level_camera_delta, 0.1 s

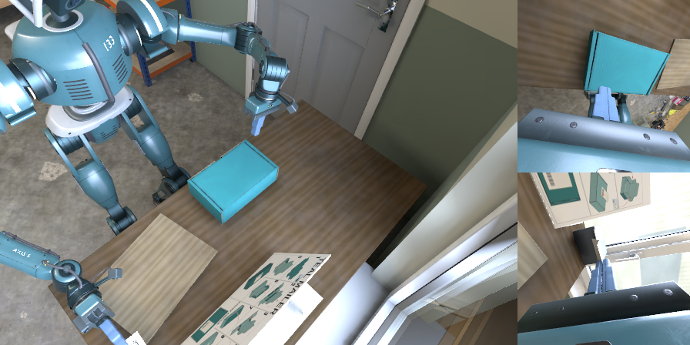R -258 876 128, 72 14 -68, 9 -99 -10, 0. L 32 806 707, -18 96 -19, -68 -26 -68, 0. Base. Camera 986, 4 82 57, 100 -5 0

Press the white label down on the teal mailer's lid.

R475487532502500502499 L500500500500500500501
